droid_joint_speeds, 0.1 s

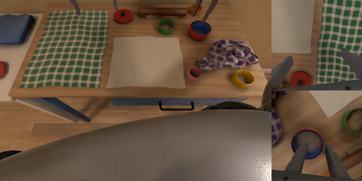R joints 77 60 -65 96 -95 104 -88, 601 -437 942, 0 0 -100, 84 54 0, 44. L joints 96 16 -77 90 -84 104 -105, 608 23 1042, 0 0 -100, 0 100 0, 128. Torso joints 648. Base. Head -13 66. Camera 114 -15 1349, 39 -9 -92, -22 -98 0

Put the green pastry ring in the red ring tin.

[0.14, -0.29, -0.17, -0.08, 0.01, -0.04, 0.23, 0.68, 0.00, 0.00, 0.00, 0.00, 0.00, 0.00, 0.00, 0.00, -0.001, 0.000, 0.000, 0.00, 0.00, 0.00]
